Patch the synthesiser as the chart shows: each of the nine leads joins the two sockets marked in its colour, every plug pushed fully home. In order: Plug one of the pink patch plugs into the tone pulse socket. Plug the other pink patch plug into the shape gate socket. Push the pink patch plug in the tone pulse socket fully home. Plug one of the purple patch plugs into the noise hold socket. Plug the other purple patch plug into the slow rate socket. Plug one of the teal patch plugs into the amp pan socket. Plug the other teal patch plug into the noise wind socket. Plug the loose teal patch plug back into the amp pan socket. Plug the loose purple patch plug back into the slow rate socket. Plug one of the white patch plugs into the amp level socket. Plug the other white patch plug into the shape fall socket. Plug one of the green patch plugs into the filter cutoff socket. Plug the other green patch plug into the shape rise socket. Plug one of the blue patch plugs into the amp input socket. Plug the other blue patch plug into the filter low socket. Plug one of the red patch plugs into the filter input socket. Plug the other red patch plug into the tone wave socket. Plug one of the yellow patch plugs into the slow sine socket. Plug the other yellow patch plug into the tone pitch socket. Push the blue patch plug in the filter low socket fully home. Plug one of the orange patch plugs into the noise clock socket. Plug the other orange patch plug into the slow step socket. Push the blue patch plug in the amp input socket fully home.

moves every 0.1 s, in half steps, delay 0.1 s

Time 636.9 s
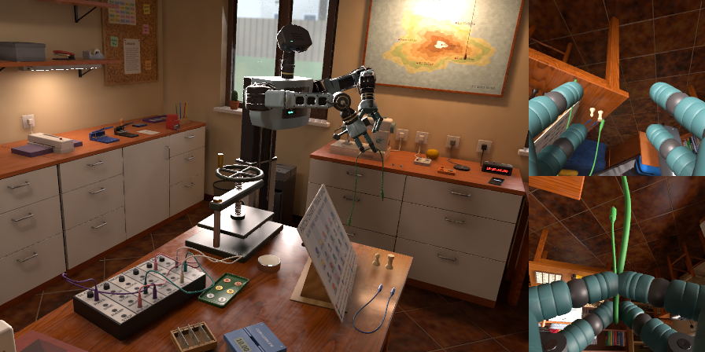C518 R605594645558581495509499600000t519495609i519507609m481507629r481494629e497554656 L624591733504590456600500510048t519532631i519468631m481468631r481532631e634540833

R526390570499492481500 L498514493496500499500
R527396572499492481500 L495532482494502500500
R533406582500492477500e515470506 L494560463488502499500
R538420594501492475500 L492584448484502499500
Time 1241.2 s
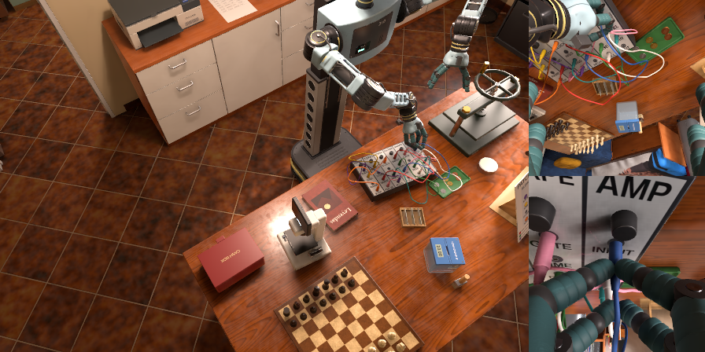C558 R646852499536577447583500556000t519491630i519506630m481507631r481495631e575763496 L658779517492590457598500481112t519566631i519434631m481434631r481566631e694721610

Rt500502499i500497499m500496498r500503498
Rt500499500i500501500m500499500r500499500
R498500494t500498500i500502500m500502500r500498500
Rt500496500i500504500m500504500r500496500
R498500494t500489501i500512501m500512500r500487500
Rt500487501i500513501
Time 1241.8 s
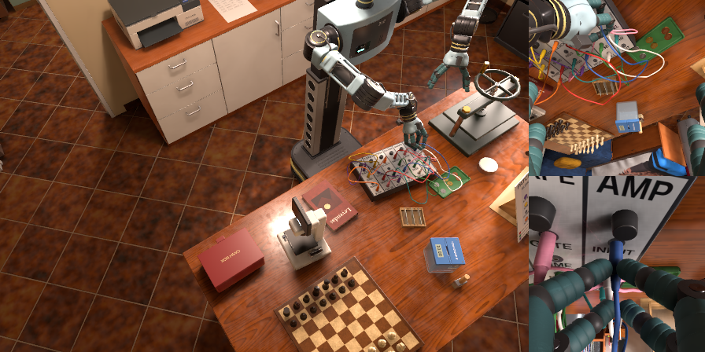C558 R646852499536577447583500556004t519489630i519508630m481509631r481492631e575763496 L658779517492590457598500481112t519566631i519434631m481434631r481566631e694721610

Rt500493501i500512501
Rt500499500i500505501m500504500
Rt500502500i500501500
Ri500499500
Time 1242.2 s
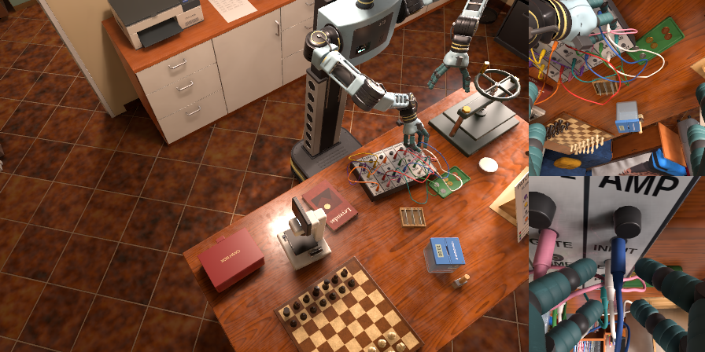C558 R646853498536577447583500556027t519478631i519521631m481519631r481481631e575763496 L658779517492590457598500481112t519566631i519434631m481434631r481566631e694721610

R498498501
Ri500499500
R498500501
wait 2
R496500501
hold
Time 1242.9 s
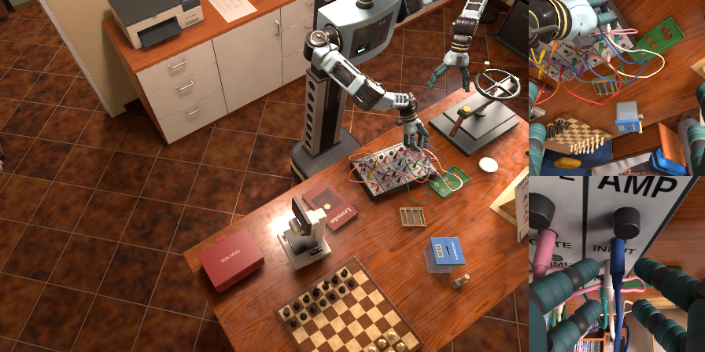C558 R646853498536577447583500556024t519480631i519520631m481520631r481480631e575763496 L658779517492590457598500481112t519566631i519434631m481434631r481566631e694721610

hold
Rt500508500i500494500
Rt500512497i500491497
Rt500512497i500491497
Rt500512496i500491497
Rt500511496i500491497
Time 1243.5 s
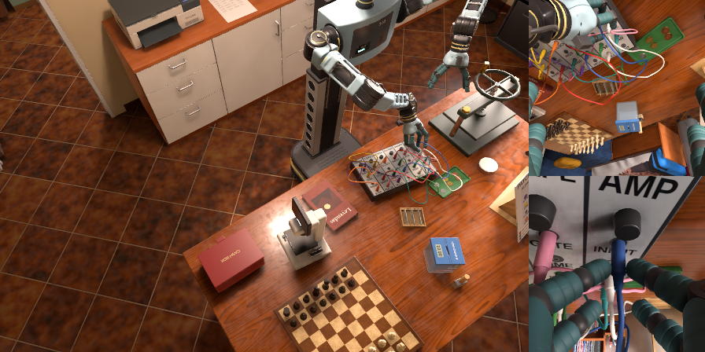C558 R646853498536577447583500556008t519490629i519514629m481520631r481480631e575764496 L658779517492590457598500481112t519566631i519434631m481434631r481566631e694721610

R498498501t500512495
Rt500513494i500491496
Ri500490496
hold
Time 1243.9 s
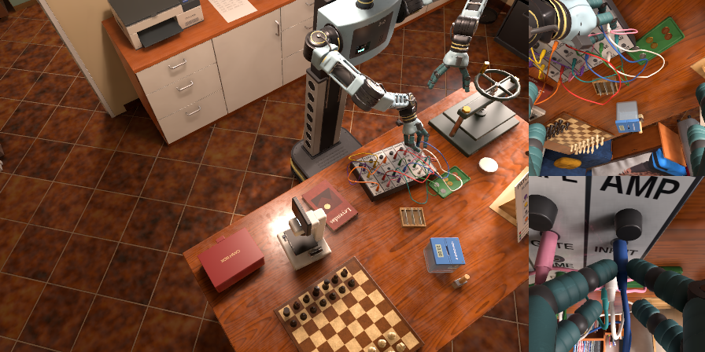C558 R646853498536577447583500556005t519493629i519515630m481520631r481480631e575764496 L658779517492590457598500481112t519566631i519434631m481434631r481566631e694721610

Ri500488495
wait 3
R500496500
R500494500
hold
R499494502
R499494502
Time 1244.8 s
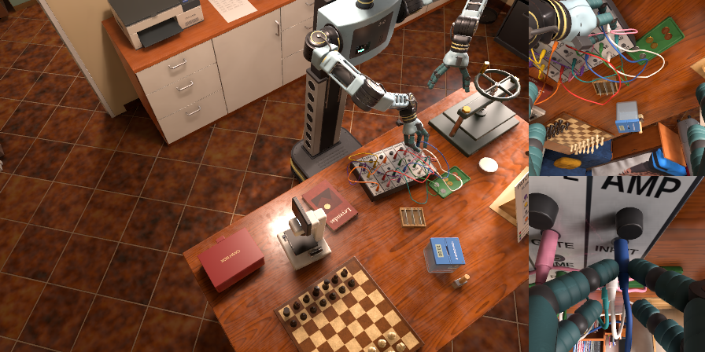C558 R646853498535577447583500556005t519494628i519515630m481520631r481480631e574763496 L658779517492590457598500481112t519566631i519434631m481434631r481566631e694721610

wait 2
R498498501
R496500499
R496502499
R496504499
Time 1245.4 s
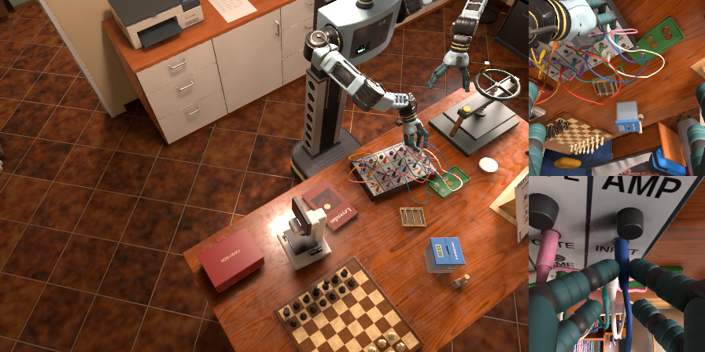C558 R645853498536577447583500556005t519495628i519516630m481520631r481480631e574763496 L658779517492590457598500481112t519566631i519434631m481434631r481566631e694721610

R498506499
R498508499
R499508498
R499510498
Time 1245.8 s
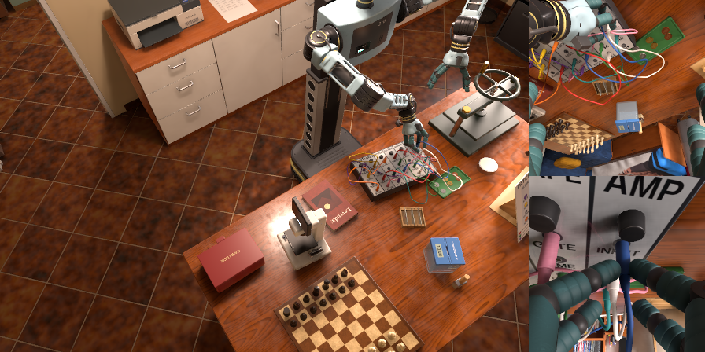C558 R645853498536577447583500556004t519495628i519516630m481520631r481480631e574764496 L658779517492590457598500481112t519566631i519434631m481434631r481566631e694721610

hold
hold
hold
R500504500t500507497i500490497
R500502500t500502499i500497499
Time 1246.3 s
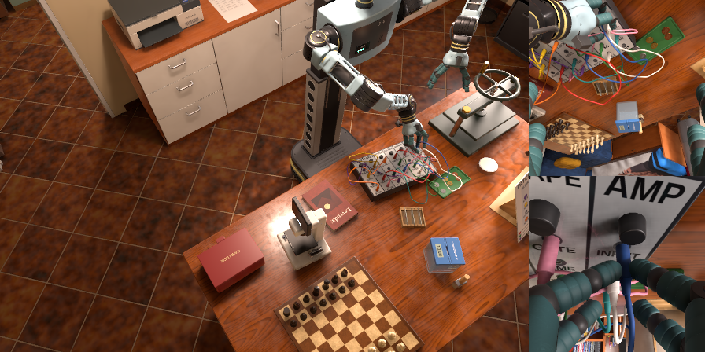C558 R645854498536577447583500556004t518496627i519516630m481520631r481480631e574764496 L658779517492590457598500481112t519566631i519434631m481434631r481566631e694721610

R499498498t500499500i500501500m500501500r500499500
R499496498t500498500i500502500m500499500r500501500
R500494500t500499500i500501500m500498500r500502500
R501494502
R502492506
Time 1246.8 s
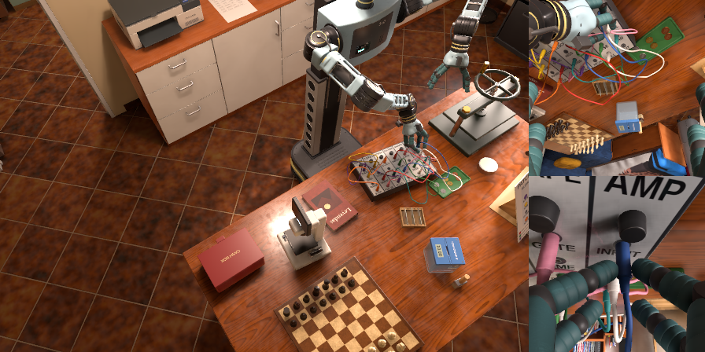C558 R645853497536577447583500556009t518493628i519518630m481519631r481481631e574764496 L658779517492590457598500481112t519566631i519434631m481434631r481566631e694721610

Ri500498500
R499494504t500502499i500496500
Rt500503499
hold
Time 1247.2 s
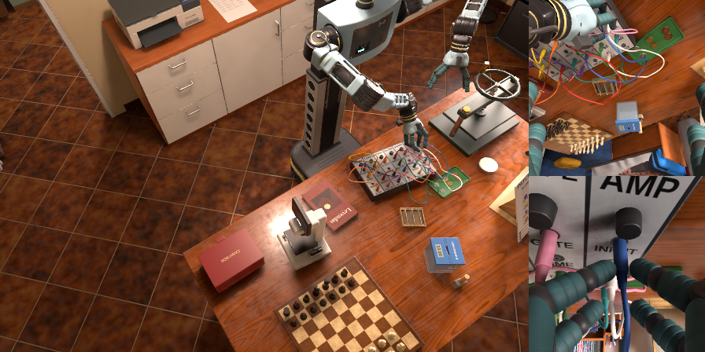C558 R646853498536577447583500556008t518492628i519516630m481518631r481482631e574764496 L658779517492590457598500481112t519566631i519434631m481434631r481566631e694721610

Rt500504498
hold
Ri500498499
R501498502t500494503i500501501m500495500r500506500
R503498503
Rm500495500r500506500
Ri500501500m500495500r500506500
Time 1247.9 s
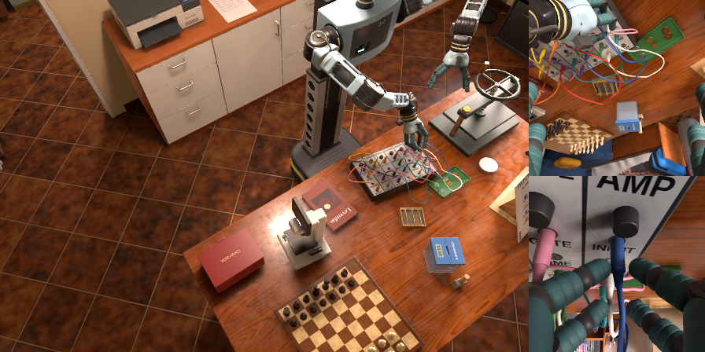C558 R646852498536577447583500556013t519487631i519517631m481514631r481486631e574764496 L658779517492590457598500481112t519566631i519434631m481434631r481566631e694721610

Rm500495500r500506500
Rm500495500r500506500
Rm500495500r500506500
Rm500495500r500506499
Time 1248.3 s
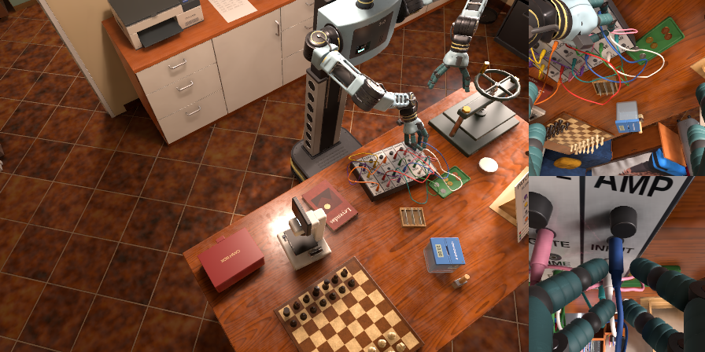C558 R646852498536577447583500556015t519486631i519517631m481509631r481492632e575764496 L658779517492590457598500481112t519566631i519434631m481434631r481566631e694721610

Rm500495500r500507499
Rm500494500r500507499
Rm500493499
Rt500504498i500494498m500492496r500509495
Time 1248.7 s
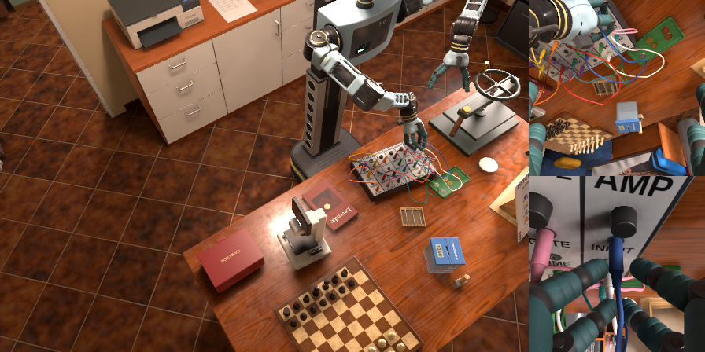C558 R646852498536577447583500556015t519486631i519517631m481507633r481494633e575764496 L658779517492590457598500481112t519566631i519434631m481434631r481566631e694721610

Rt500510496i500484494m500483490r500518490
Rt500502500i500496500m500494498r500506498
Rt500498501i500502501m500496498r500505498
Rt500505499i500493498m500487494r500515493
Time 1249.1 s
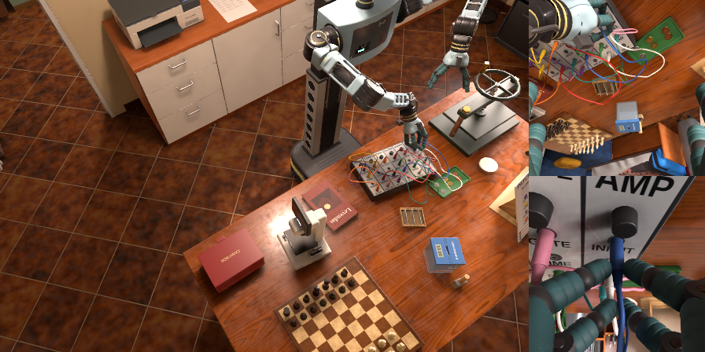C558 R646852498536577447583500556008t519488630i519513630m481506632r481494633e575764496 L658779517492590457598500481112t519566631i519434631m481434631r481566631e694721610

Rt500513494i500481491m500476486r500525485
Rt500521488i500470481m500465474r500537473
R498500499t500526484i500464475m500459466r500542465
R498502499i500465475r500542465
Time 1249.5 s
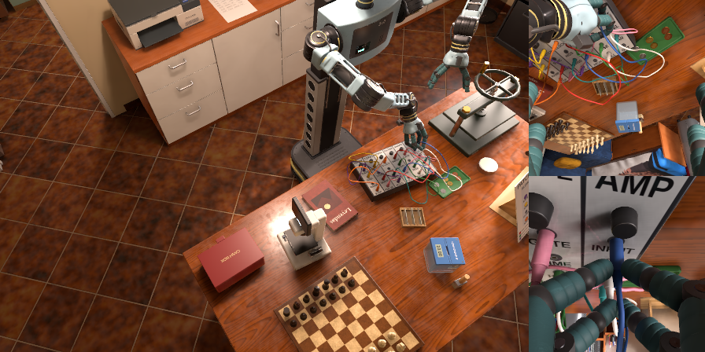C558 R646853498536577447583500556004t519491629i519511629m481504632r481495632e575764496 L658779517492590457598500481112t519566631i519434631m481434631r481566631e694721610

R498504499t500524485m500460466r500542464
R498506499
R498508499
R498510499
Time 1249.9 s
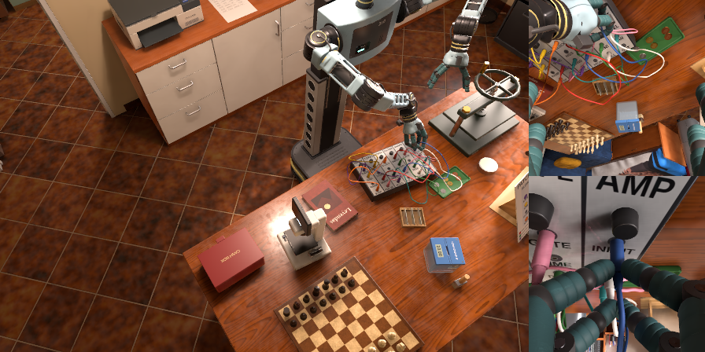C558 R646853498536577447583500556003t519491629i519510629m481504631r481495632e575764496 L658779517492590457598500481112t519566631i519434631m481434631r481566631e694721610

R498512499
hold
R499512498
R499510498
hold
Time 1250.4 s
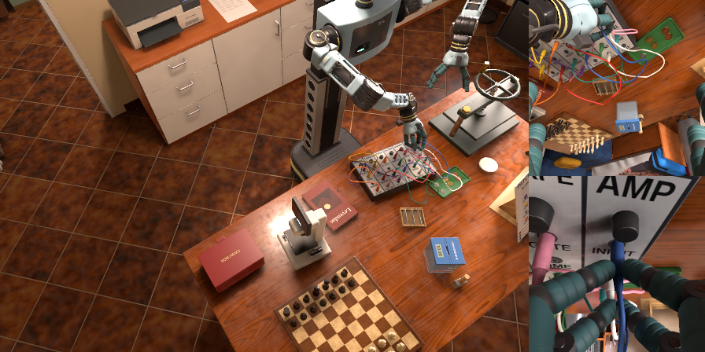C558 R646853498536577447583500556002t518492629i519510629m481504631r481495632e574764496 L658779518492590457598500481112t519566631i519434631m481434631r481566631e694721610

hold
hold
R497510497
R495510497
R496506493t500519489i500471479r500542465
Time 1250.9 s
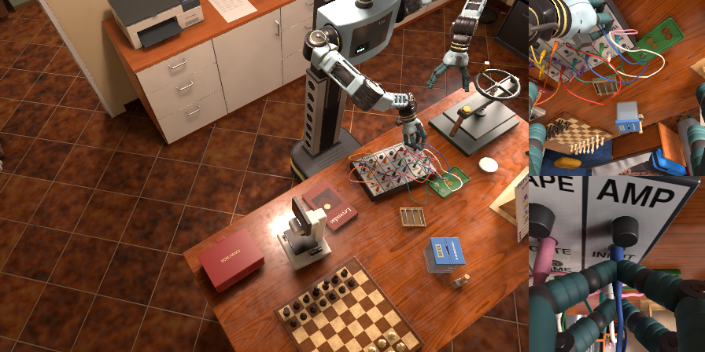C558 R646854499536577447583500556000t519495627i519505627m481504631r481495632e574765496 L658779518492590457598500481112t519566631i519434631m481434631r481566631e694721610

Rr500542464
hold
hold
hold
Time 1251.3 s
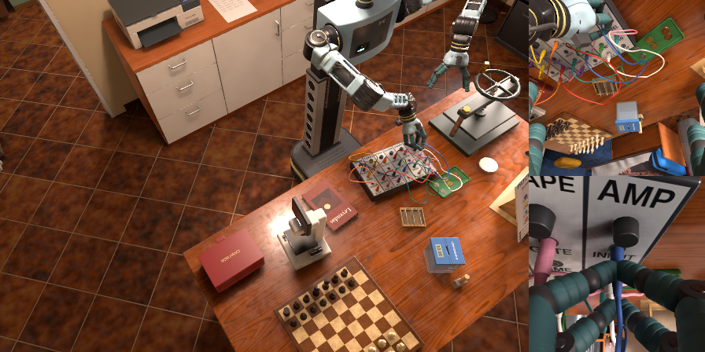C558 R645854499536577447583500556000t518495627i519506627m481504631r481495632e574765496 L658779518492590457598500481112t519566631i519434631m481434631r481566631e694721610

Rt500517490i500473482m500464471r500538469
R498504492t500506497i500487493m500481486r500521485
Rt500492503i500505502m500505498r500497497
R498502492t500487504i500512504m500514500r500487499
R498500494t500486504i500514504
R499496496t500491502i500514504
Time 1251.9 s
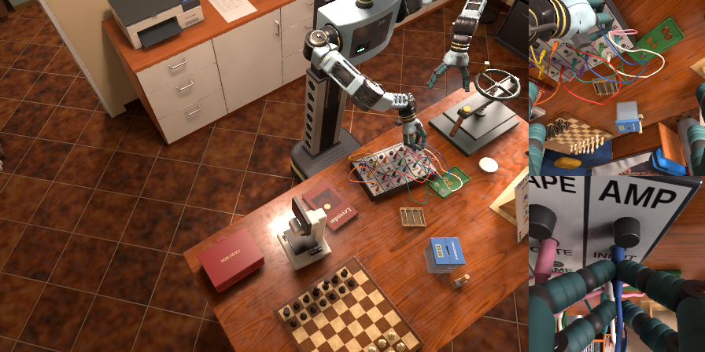C558 R645854498536577447583500556004t518489629i519509628m481509630r481491630e574765496 L658779517492590457598500481112t519566631i519434631m481434631r481566631e694721610

R500494500t500498500m500504500
R499492502i500501500
R499492504i500498500
R499494502i500497499
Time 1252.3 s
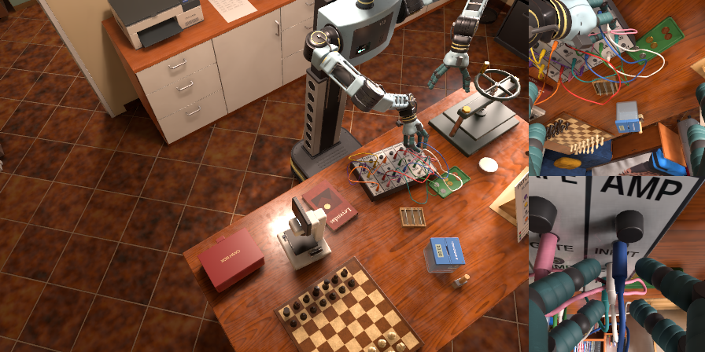C558 R646853498536577447583500556024t518481631i519521632m481518631r481482631e574764496 L658779517492590457598500481112t519566631i519434631m481434631r481566631e694721610

hold
hold
R491480507t500495500i500504500m500505500r500495500
R486460516
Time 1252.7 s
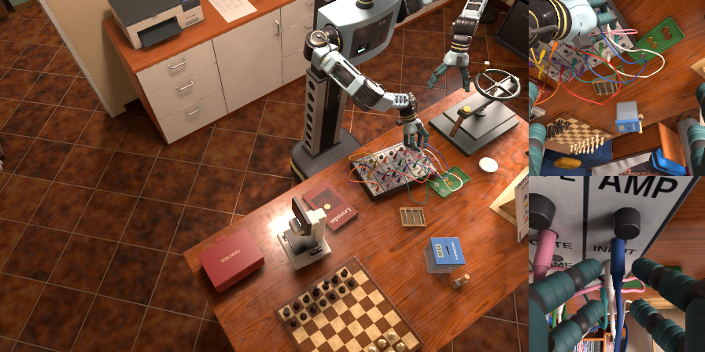C558 R646853498536577447583500556021t518481631i519518631m481518631r481482631e574764496 L658779517492590457598500481112t519566631i519434631m481434631r481566631e694721610

R476442527i500504500
R471436537t500499500e491458484
R467430544e494454487
R465424547e495452489
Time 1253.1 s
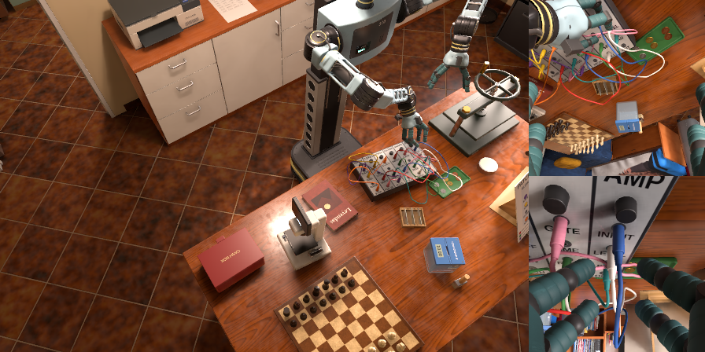C558 R643845502536577447583500556030t518477631i519523631m481522631r481477631e573759493 L658779517492590457598500481112t519566631i519434631m481434631r481566631e694721610

R465414547e495448491
R467404546
R470412541
R475428532
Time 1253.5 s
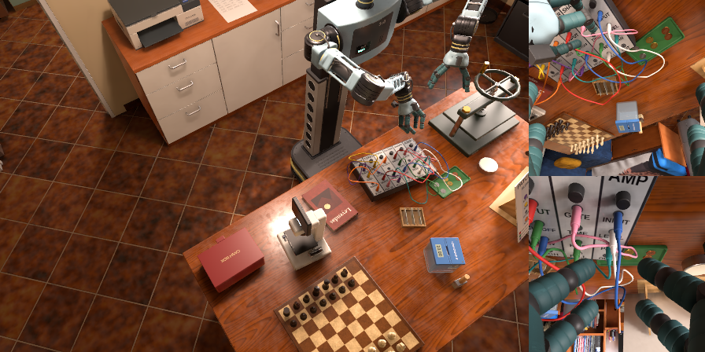C558 R638831510536577447583499556030t518477631i519523631m481523631r481477631e572750491 L658779517492590457598500481112t519566631i519434631m481434631r481566631e694721610

R484456519
R492478508
hold
hold
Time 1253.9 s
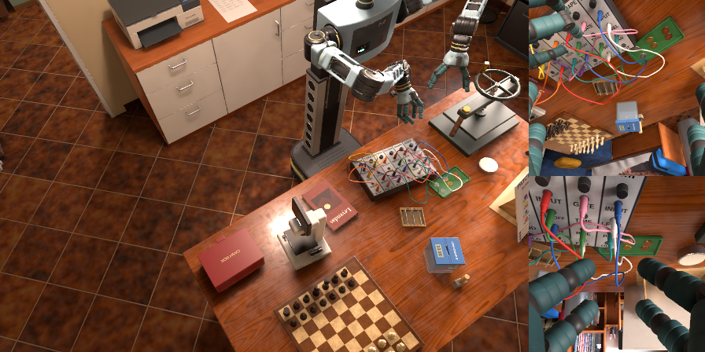C558 R635822514536577447583500556030t518477631i519523631m481523631r481477631e571746491 L658779517492590457598500481112t519566631i519434631m481434631r481566631e694721610

hold
R493454504t500494500i500506500m500506500r500494500
R489410507t500482500i500518500m500518500r500482500
R485378506500496500500t500471500i500529500m500529500r500471500e467432486
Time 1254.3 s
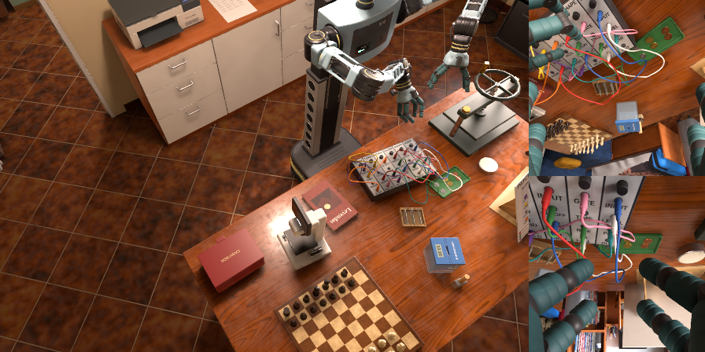C558 R635818514536577447583500556036t518474631i519526631m481526631r481474631e570745491 L658779517492590457598500481112t519566631i519434631m481434631r481566631e694721610

R477376498501492502500t500465500i500536500m500536500r500464500e451430480
R459394472504480505500t500477500i500528499m500529499r500472499e409438463
R440416442507466511500t500486499i500517499m500517499e363450453
R427434414509456512500e323464453
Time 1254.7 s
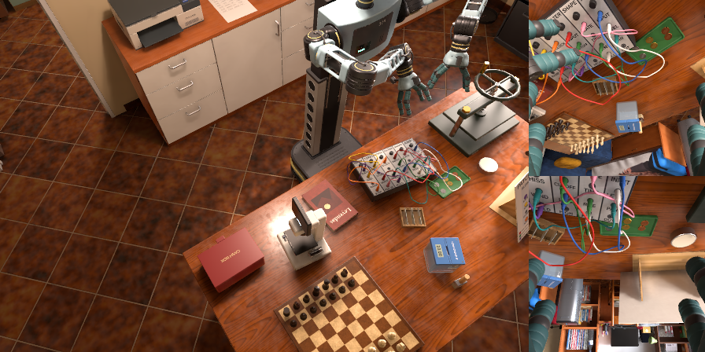C558 R630799512538578450579501562108t518438632i519561632m481562632r481438632e562734487 L659779517492590457598500481112t519566631i519434631m481434631r481566631e694721610

R421442401510452514500
R419446400510450514500
R415446403510448514500
R408444413510446514500
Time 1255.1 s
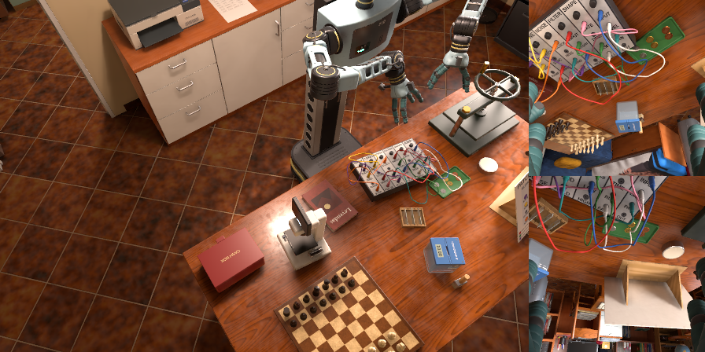C558 R618789496543584467558502581112t518434631i519566631m481566631r481434631e532729480 L658779517492590457598500481112t519566631i519434631m481434631r481566631e694721610

R404446423510448514500
R416454436509454512500
R436464447507464511500
R462478467504478507500
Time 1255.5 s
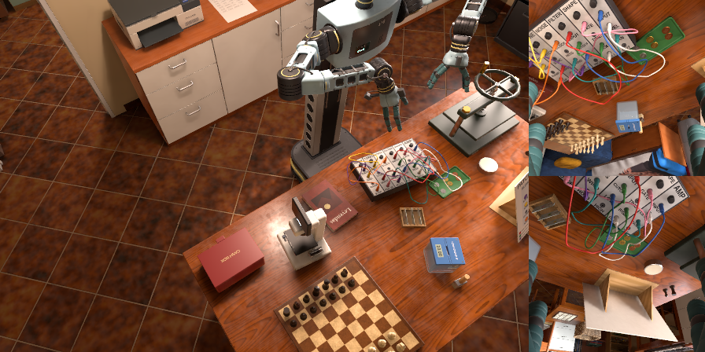C558 R603781484544588485532500595112t518434631i519566631m481566631r481434631e504733485 L658779517492590457598500481112t519566631i519434631m481434631r481566631e694721610

hold
hold
R498498501
hold
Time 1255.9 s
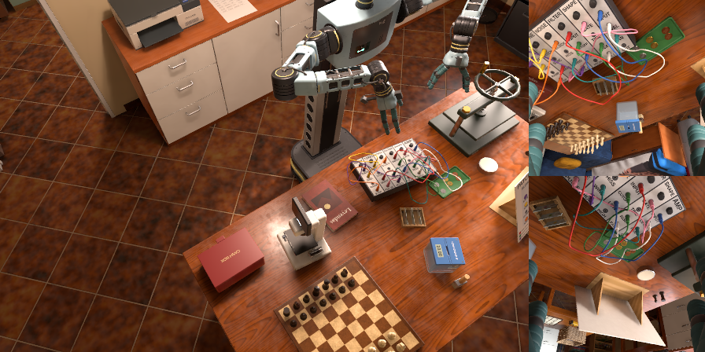C558 R600779481543590489526500597112t518434631i519566631m481566631r481434631e500735487 L658779517492590457598500481112t519566631i519434631m481434631r481566631e694721610

hold
hold
R499500502
hold
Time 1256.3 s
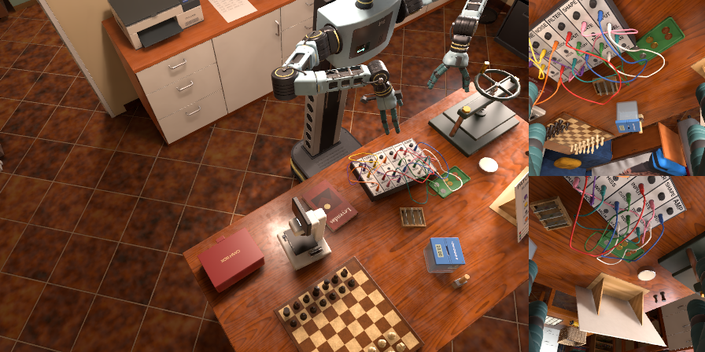C558 R600779481543590489526500597112t518434631i519566631m481566631r481434631e500735487 L658779517492590457598500481112t519566631i519434631m481434631r481566631e694721610

hold
hold
hold
hold
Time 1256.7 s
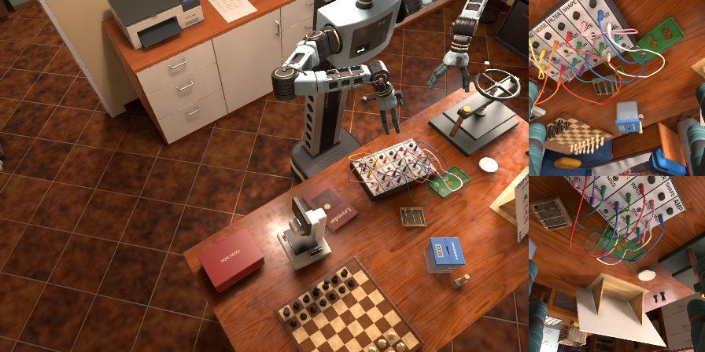C558 R600779481543590489526500597112t518434631i519566631m481566631r481434631e500735487 L658779517492590457598500481112t519566631i519434631m481434631r481566631e694721610

done
